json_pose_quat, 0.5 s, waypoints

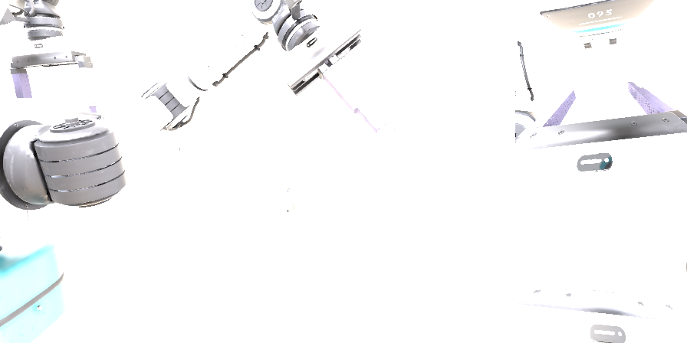R 185 -620 1236, -33 -57 -75, -12 81 -57, 0. L 304 -20 1254, 0 0 -100, 0 100 0, 128. Camera -357 -537 1280, 96 17 -20, 16 -98 -7
{"right": {"position": [0.185, -0.620, 1.236], "rotation": [0.180, 0.004, -0.935, 0.307], "gripper": 0.000}, "left": {"position": [0.304, -0.020, 1.254], "rotation": [0.000, 0.001, -1.000, 0.000], "gripper": 0.128}}

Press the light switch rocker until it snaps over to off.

{"right": {"position": [0.234, -0.673, 1.229], "rotation": [0.234, 0.082, -0.800, 0.546]}}
